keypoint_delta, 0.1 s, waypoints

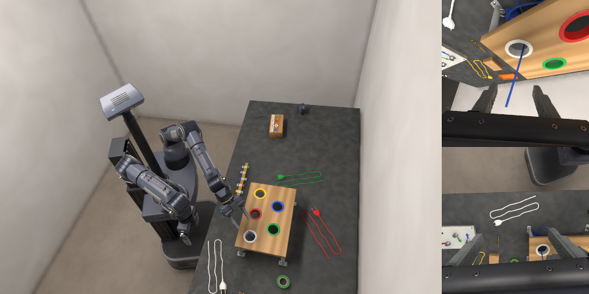R -322 1253 607, 0 100 0, 22 0 98, 110. L -113 1387 696, 45 69 -56, 78 0 63, 59. Camera 2440, -12 76 64, 99 15 0

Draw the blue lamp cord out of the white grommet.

R500500500501500500499500500 L505510490497500497503500503
